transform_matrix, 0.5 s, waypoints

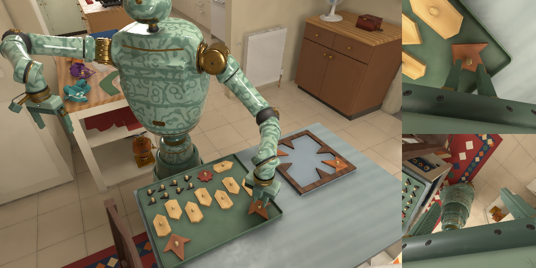R 424 -249 1120, 0 0 -100, 0 -100 0, 110. L 375 478 853, -1 0 -100, 34 94 0, 27. Base. Camera 998 462 1670, -74 -23 -63, -26 96 -5
right matrix: 1.000 0.001 0.005 0.424 0.001 -1.000 -0.003 -0.249 0.005 0.003 -1.000 1.120; gripper: 0.110
left matrix: -0.940 0.341 -0.010 0.375 0.341 0.940 0.003 0.478 0.010 0.000 -1.000 0.853; gripper: 0.027
base: 0.000 0.000 0.000

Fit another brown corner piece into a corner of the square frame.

right matrix: 1.000 0.000 0.003 0.424 0.000 -1.000 -0.002 -0.249 0.003 0.002 -1.000 1.120
left matrix: -0.939 0.344 -0.005 0.374 0.344 0.939 -0.005 0.477 0.003 -0.006 -1.000 0.830
